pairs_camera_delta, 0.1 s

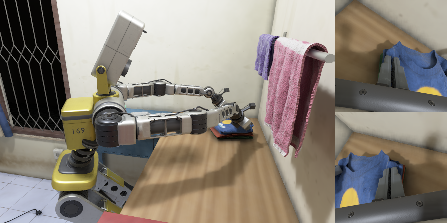R 412 79 1182, 60 43 68, 44 52 -73, 3. L 391 23 1337, 75 65 10, 2 13 -99, 4. Base. Camera 563, 1 -93 -36

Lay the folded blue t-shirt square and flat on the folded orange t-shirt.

R: position x=-2 y=-2 z=+2 rotation rx=+0.1 ry=+0.0 rz=+0.1 grip=-1 | L: position x=+0 y=+0 z=-4 grip=-2 | base forward=+0 left=+0 turn_left=+0.0
